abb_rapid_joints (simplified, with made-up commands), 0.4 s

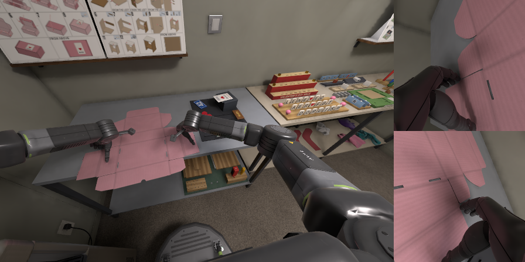R joints 67 23 -79 83 41 -65 30, 569 -62 819, 4 -22 -97, 86 50 -8, 96, tips 15 -12 123, 21 106 124, 4 106 125, -13 107 122, -28 104 102. L joints 94 37 -123 81 56 -74 77, 550 356 820, -27 36 -89, -88 -46 8, 90, tips 15 6 124, 22 -99 125, 4 -99 125, -12 -100 122, -28 -100 105. Torso joints 290. Base. Head -12 44. Camera 94 -16 1381, 67 -15 -73, -21 -98 1
T_ROB_R: MoveAbsJ [67.0,22.9,-78.8,83.1,40.5,-64.8,30.0], v10, fine, tool0;
T_ROB_R: g_MoveTo 96.0;
T_ROB_R: Set_thumb [15.0,-12.1,123.1];
T_ROB_R: Set_index [21.3,106.3,123.6];
T_ROB_R: Set_middle [3.7,106.0,125.1];
T_ROB_R: Set_ring [-12.5,106.8,121.6];
T_ROB_R: Set_little [-28.2,104.4,102.2];
T_ROB_L: MoveAbsJ [94.1,36.8,-123.3,80.9,55.6,-73.7,77.0], v10, fine, tool0;
T_ROB_L: g_MoveTo 90.0;
T_ROB_L: Set_thumb [15.1,5.9,124.2];
T_ROB_L: Set_index [21.9,-99.3,125.4];
T_ROB_L: Set_middle [4.1,-99.0,125.2];
T_ROB_L: Set_ring [-12.4,-100.2,121.6];
T_ROB_L: Set_little [-28.2,-100.0,104.6];
Set_torso [290.5];
Set_base [0.0,0.0,0.0];
Set_head [-11.9,44.5];

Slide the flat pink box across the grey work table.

T_ROB_R: MoveAbsJ [65.2,25.4,-78.7,91.0,37.4,-69.8,36.6], v100, fine, tool0;
T_ROB_R: Set_thumb [14.9,-12.0,123.1];
T_ROB_R: Set_index [21.3,103.1,124.5];
T_ROB_R: Set_middle [3.9,106.3,125.3];
T_ROB_R: Set_ring [-12.6,106.7,121.6];
T_ROB_R: Set_little [-28.2,104.3,102.2];
T_ROB_L: MoveAbsJ [94.8,38.8,-123.7,84.7,54.3,-72.8,76.1], v40, fine, tool0;
T_ROB_L: g_MoveTo 88.5;
T_ROB_L: Set_thumb [15.3,5.7,124.0];
T_ROB_L: Set_index [22.0,-95.4,126.4];
T_ROB_L: Set_middle [4.0,-98.7,125.2];
T_ROB_L: Set_ring [-12.5,-100.7,121.6];
T_ROB_L: Set_little [-28.1,-100.3,104.4];
Set_base [-0.1,0.0,0.0];
